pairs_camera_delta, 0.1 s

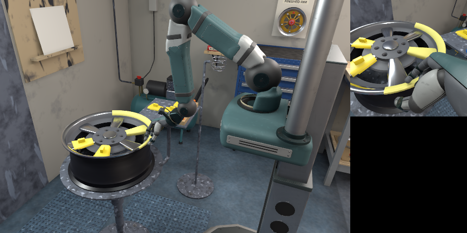R -117 102 1121, -52 85 4, -39 -28 88, 21, tips 15 20 124, 16 70 124, 6 43 74. Base. Camera 698, 2 -89 -46

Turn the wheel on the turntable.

position x=+11 y=-11 z=+28 rotation rx=-0.6 ry=+4.2 rz=+1.6 grip=+4 thumb thumb_x=+0 thumb_y=-1 thumb_z=+0 index index_x=-4 index_y=+8 index_z=+1 middle middle_x=+0 middle_y=+0 middle_z=+0 | base forward=+0 left=+0 turn_left=+0.0
